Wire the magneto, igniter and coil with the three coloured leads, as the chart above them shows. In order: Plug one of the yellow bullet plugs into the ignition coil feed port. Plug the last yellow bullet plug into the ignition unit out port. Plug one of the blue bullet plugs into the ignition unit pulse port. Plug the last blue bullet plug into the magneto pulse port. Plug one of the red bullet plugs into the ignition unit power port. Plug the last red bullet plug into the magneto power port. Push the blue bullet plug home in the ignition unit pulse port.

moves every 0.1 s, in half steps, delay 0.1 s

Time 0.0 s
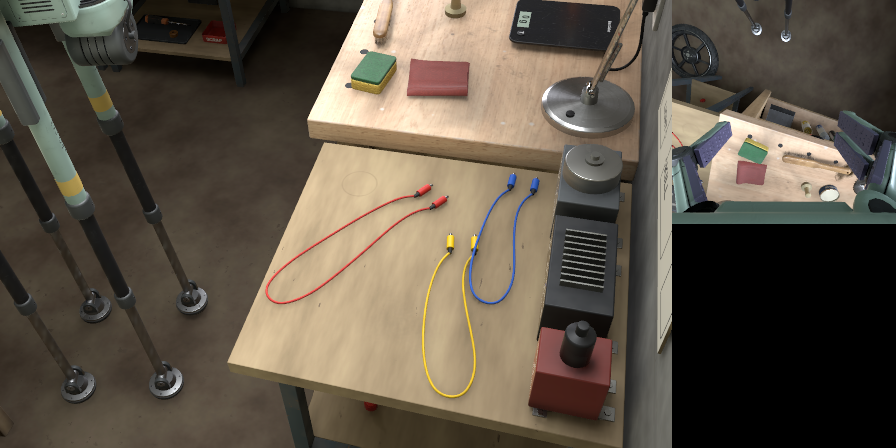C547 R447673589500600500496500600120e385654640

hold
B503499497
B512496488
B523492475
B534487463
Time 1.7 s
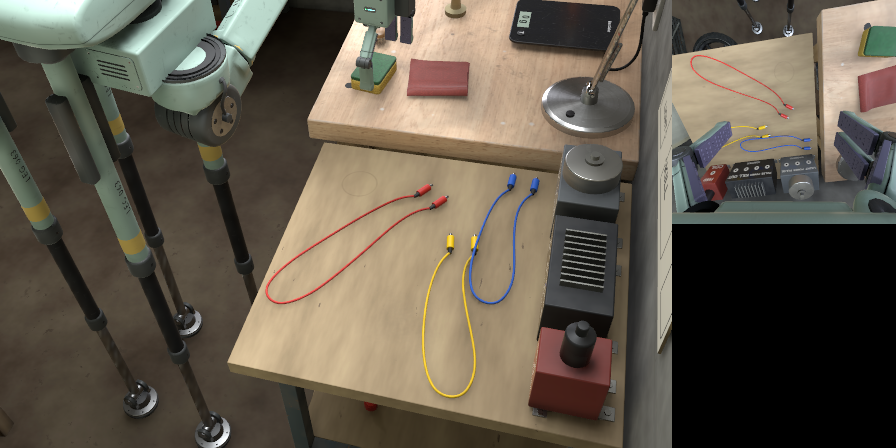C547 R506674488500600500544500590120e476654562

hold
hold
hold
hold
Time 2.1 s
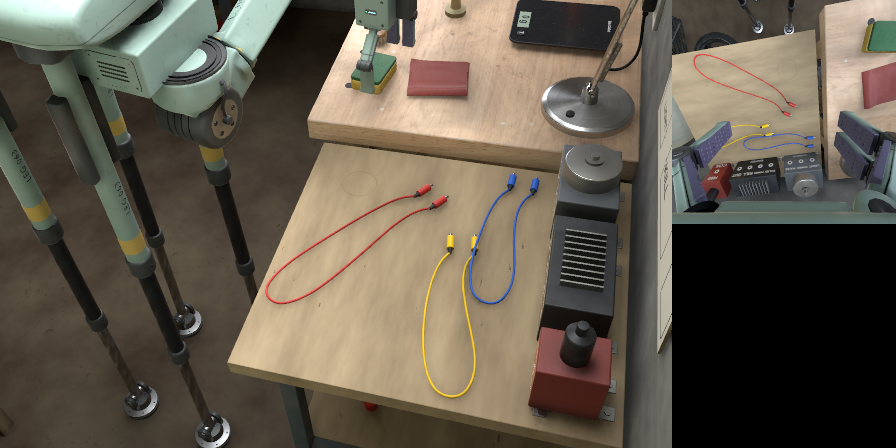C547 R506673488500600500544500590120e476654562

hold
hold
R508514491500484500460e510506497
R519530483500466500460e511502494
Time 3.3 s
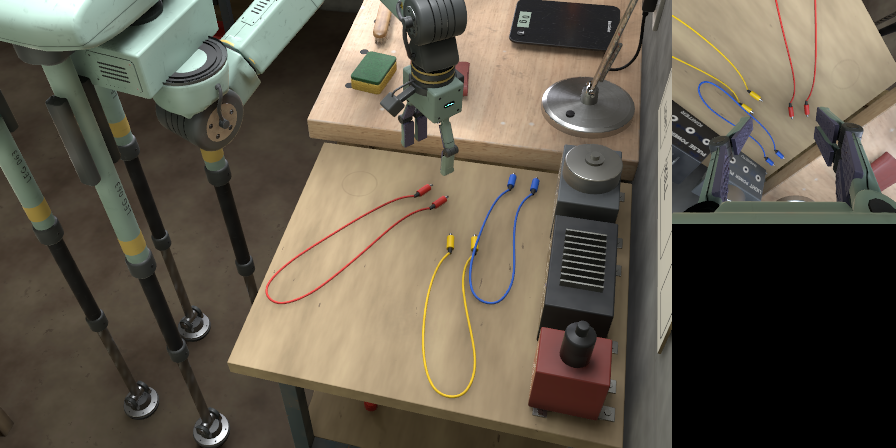C547 R524709469499600501438499578072e491659551

R551582451499422498460e553540460
R552578450499422498464e545526456
R545568456499430498500e533512460
R530552470500444497500
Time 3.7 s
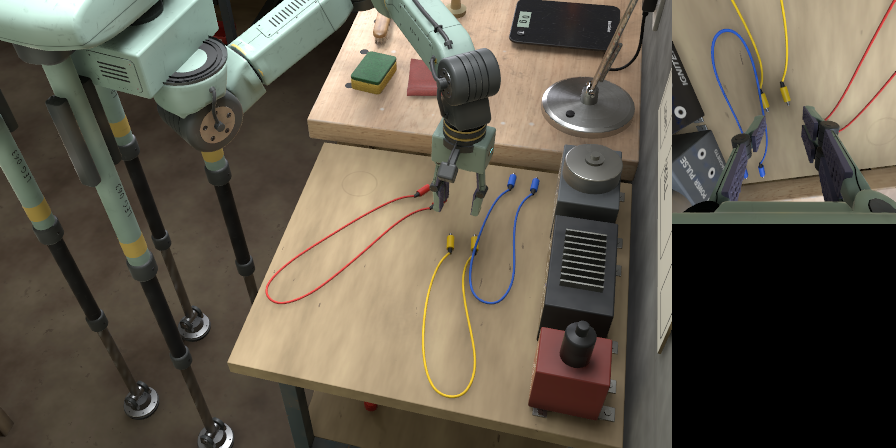C547 R534725458499600500406499534037e500665542

R518536484500462497500
R506518495499482498500
R500506500499492498500
R500502500
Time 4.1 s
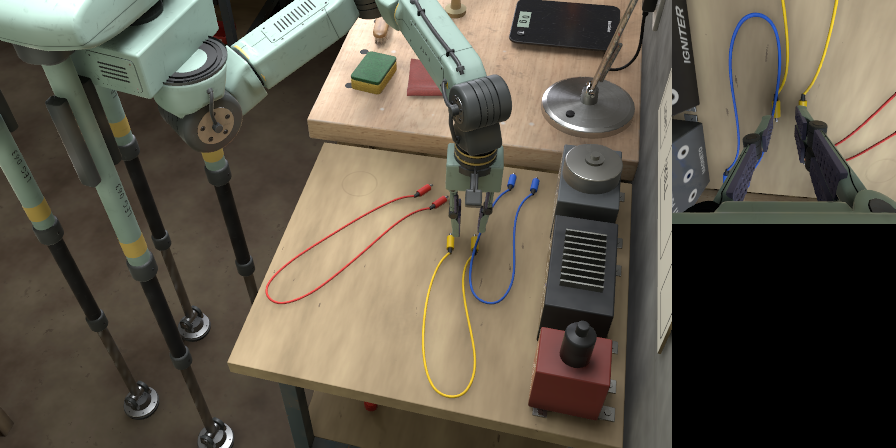C547 R537730456500600500401500515028e502666540

hold
hold
hold
R496506528
R496516554498498501500
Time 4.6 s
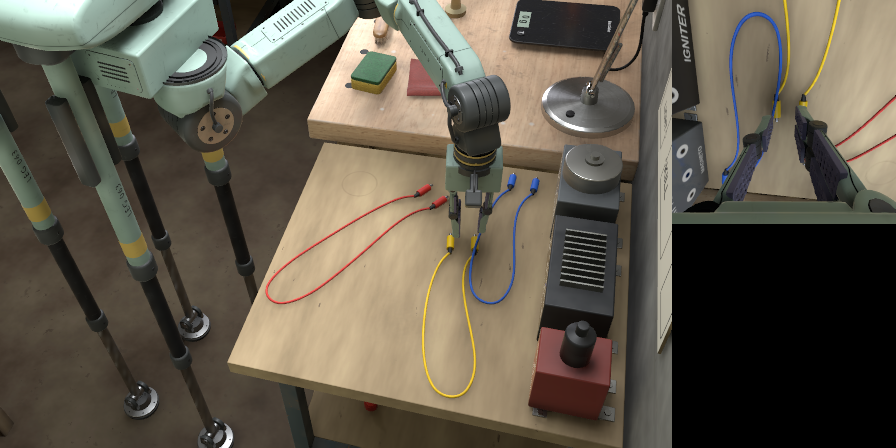C547 R536731458500600500401500515028e501667541

R495526556
R496534541e481512532
R499536521
R502530509
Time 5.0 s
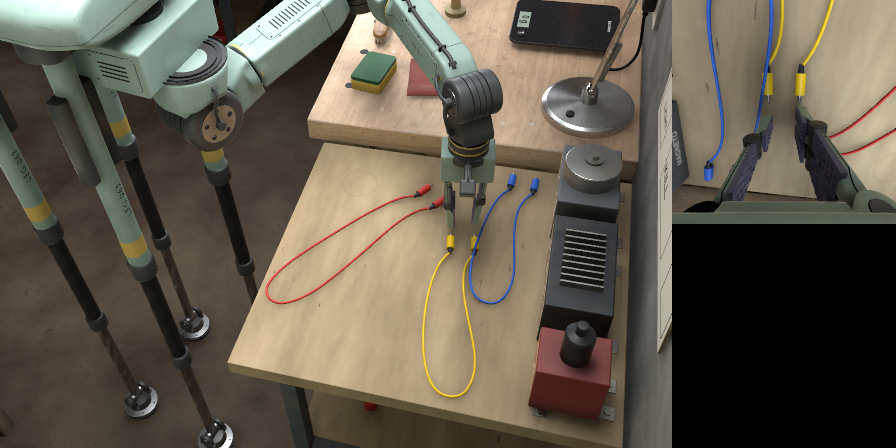C547 R536738467500600499401500514028e497670549

R508516501
R513506498
R522500496
R526500495
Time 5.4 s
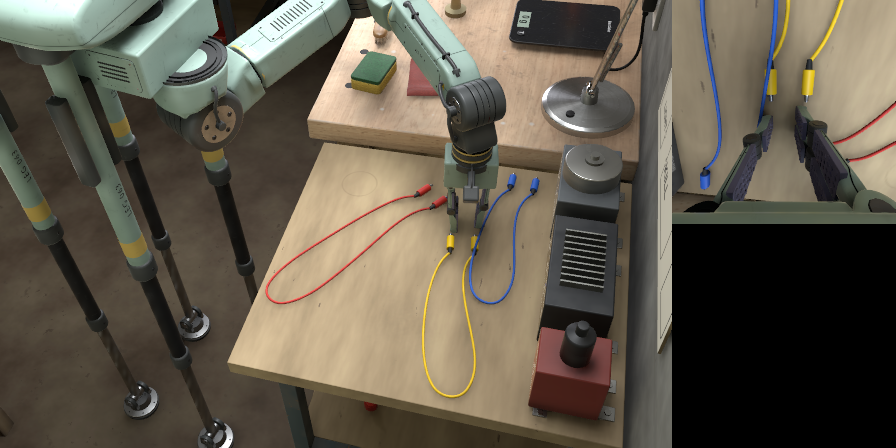C547 R539740467500600499401500514028e499672548

R520500487
R509500478
R499500463
R493500448e523492460
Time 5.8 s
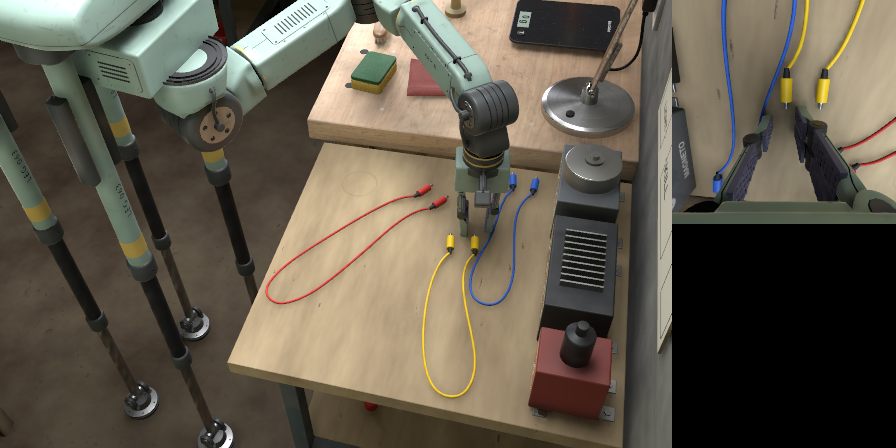C547 R541740462499600500401500514028e502672543

R492500443
R492500450
R493500465
R494502482
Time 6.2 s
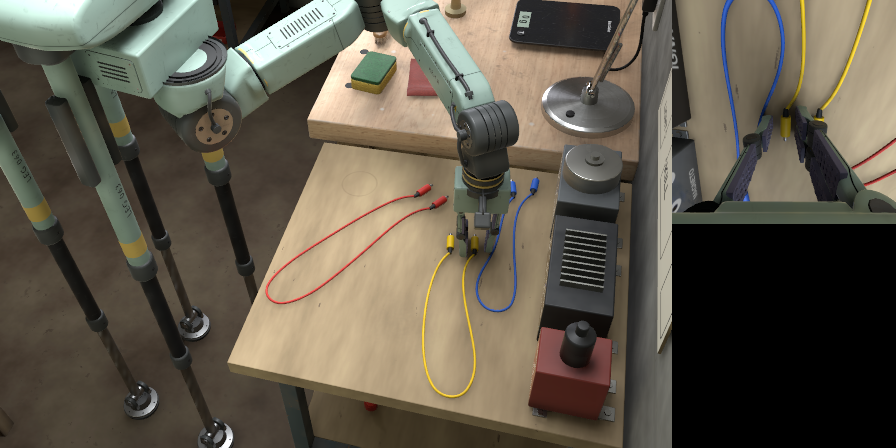C547 R539740452500600500401500514028e506672536

hold
R499502498
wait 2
R500502500500500500490
R500502500500500500490
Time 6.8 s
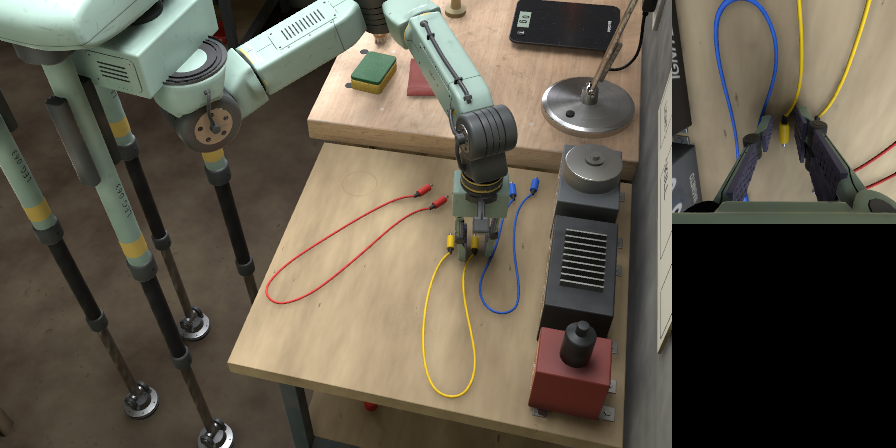C547 R539740451500600500401500514028e506672535

R500502500500500500490
R500502500500500500490
R500500500500500500482
hold
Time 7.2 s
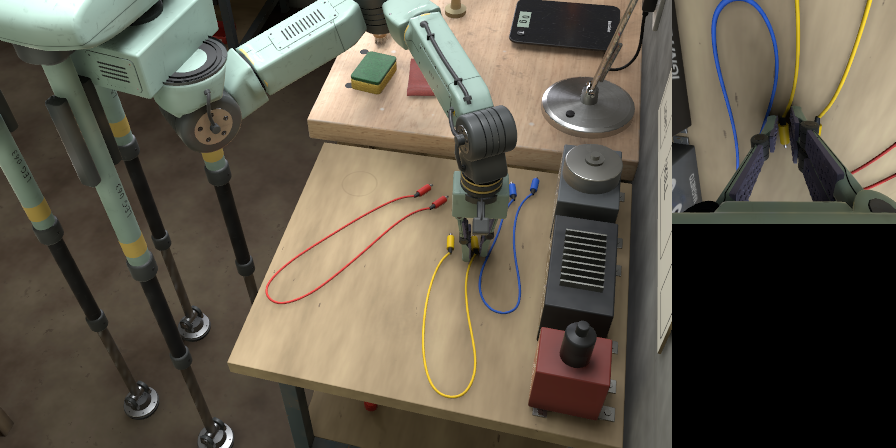C547 R539740451500600500401500514012e506672535

hold
hold
hold
hold
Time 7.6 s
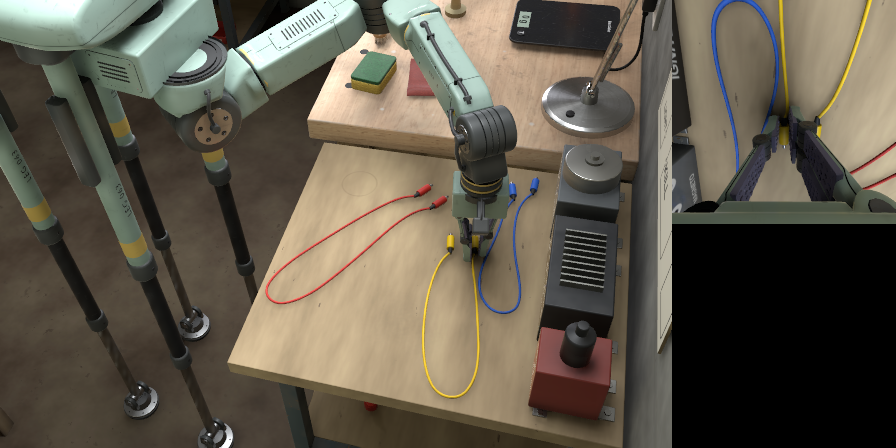C547 R539740451500600500401500514011e506672535

R500492497
R499474496
R499454478500508500500
R496436452500524500500e510474460
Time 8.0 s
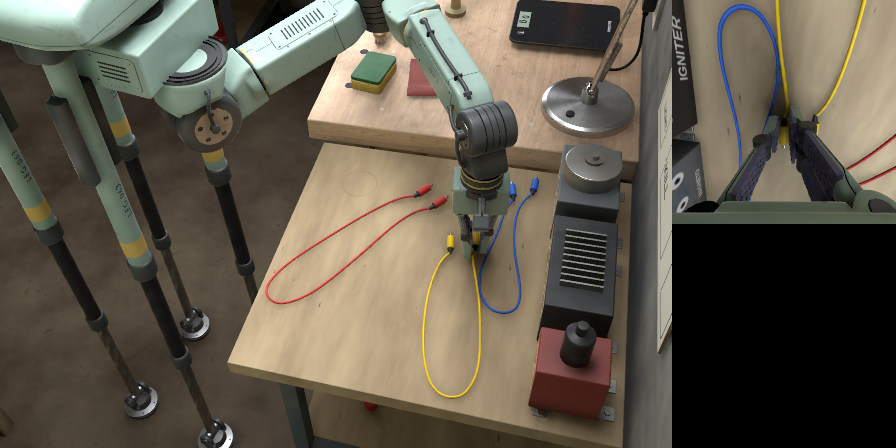C547 R539735449500600500401500516011e506670534

R494436426500548500500e519476435
R493452408500568500500e527490419
R491468396500582500500e531506409
R492484393500586500500e529514405
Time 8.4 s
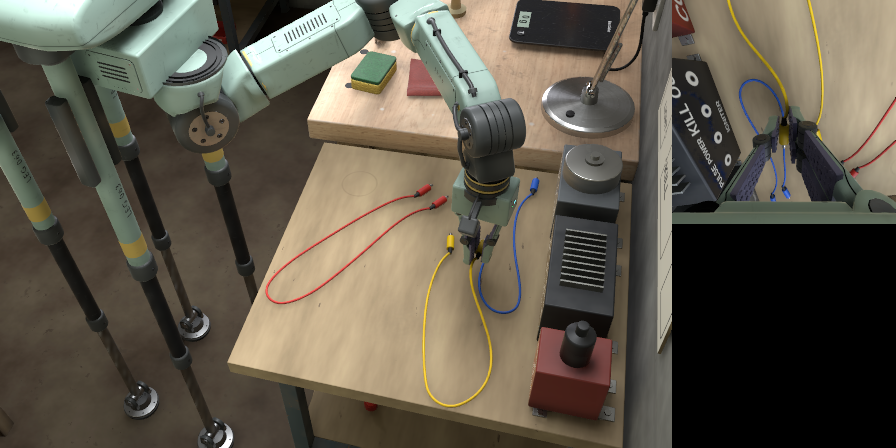C547 R537724430499600500420499559011e511667517

R491492392499588498500e523518402
R492500390499588498500e517520399
R493508395499584498500e511522402
R497518394499586498500e505526398
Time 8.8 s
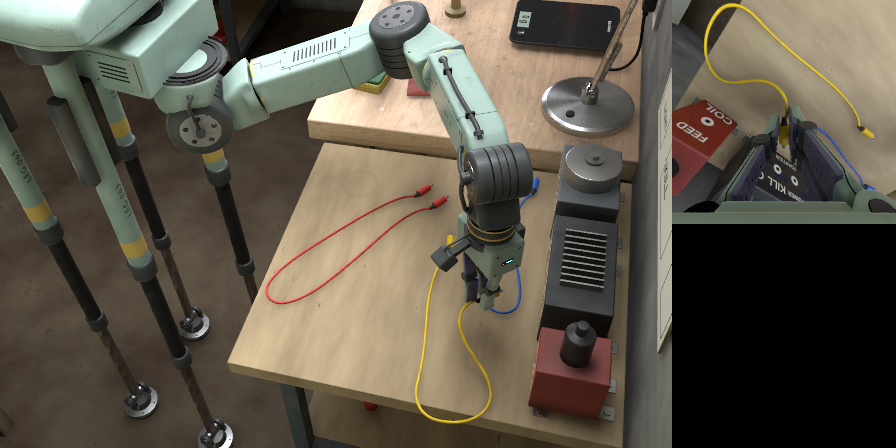C547 R535723407499600500472499596011e514671494

R505526408499582498500e501528409
R518534434499570498500e498528434
R524530462497552500500
R518520484497530500500
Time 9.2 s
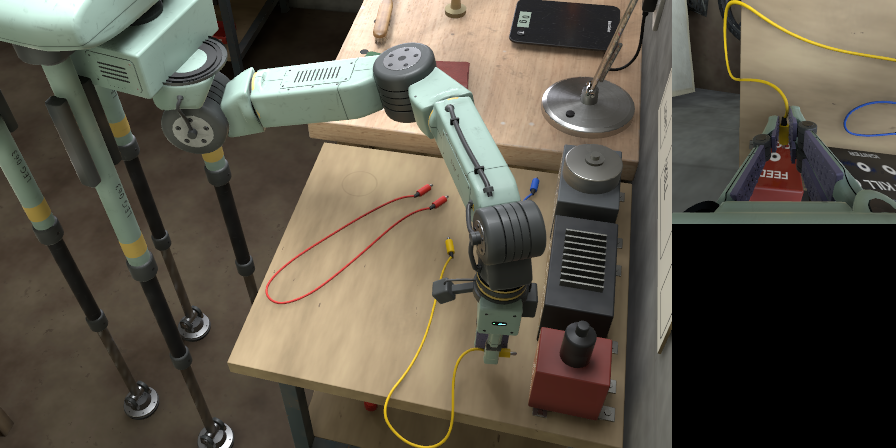C547 R537729392499600500524500597011e514677478

R512508496499514498500
hold
hold
hold
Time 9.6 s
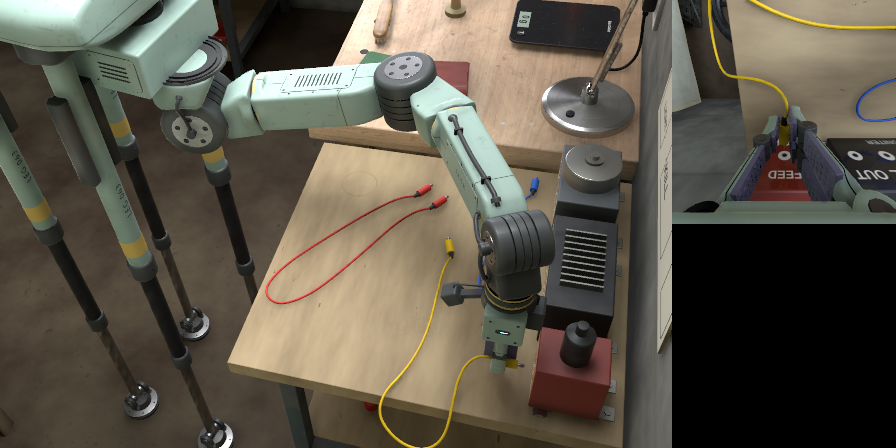C547 R538730391500600500530500595011e514678478

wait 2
R507500500
R513500498
R515502496
R514500495
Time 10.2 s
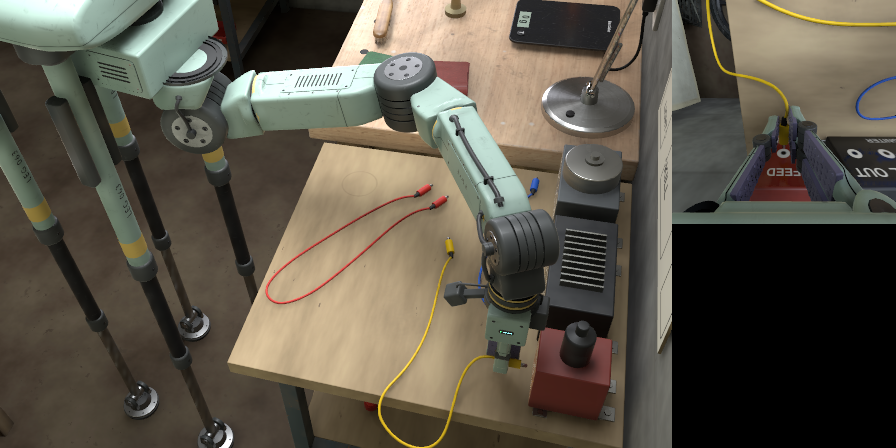C547 R540730391500600500530500595011e514679476

R516500495
R516500495
R521500494
R522500493
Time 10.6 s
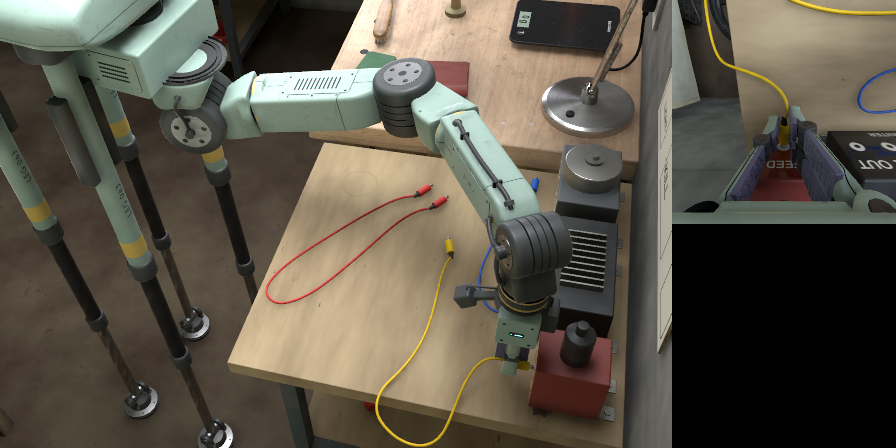C547 R542730390499600501530500595011e513679474

R521500494
hold
hold
hold
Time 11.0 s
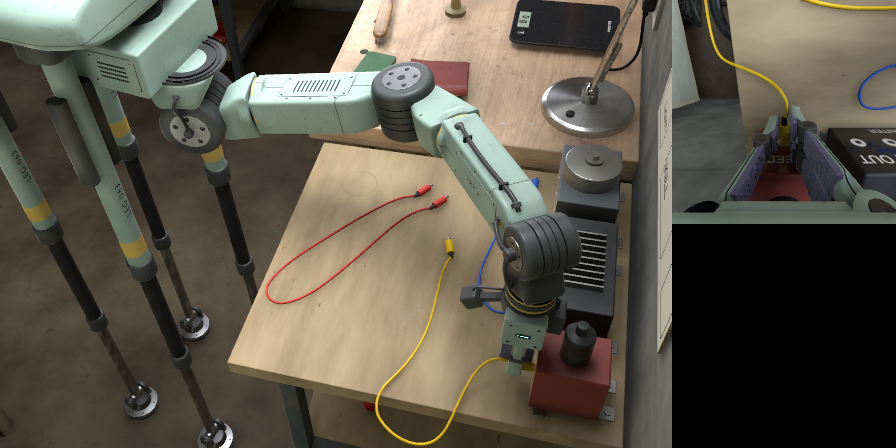C547 R544730389498600501530500595011e513680473

R504500499
R498500501
R498500501
R498500501
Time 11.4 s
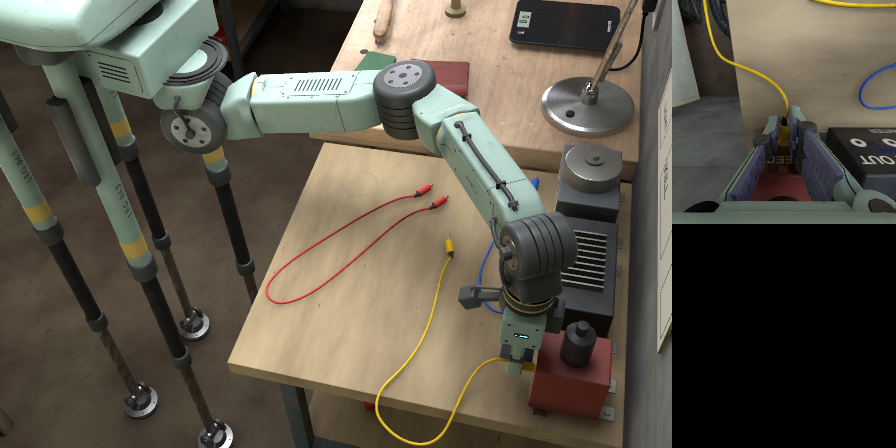C547 R544731390500600500530500595011e513679474

hold
hold
R498500501500500500517
hold
hold
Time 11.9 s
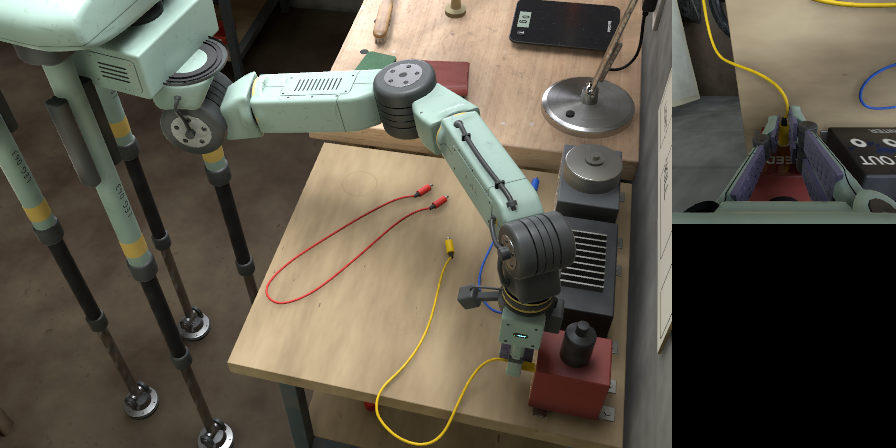C547 R543731390500600500530500595016e513679475

hold
hold
hold
R498492501
R494478505e498480504
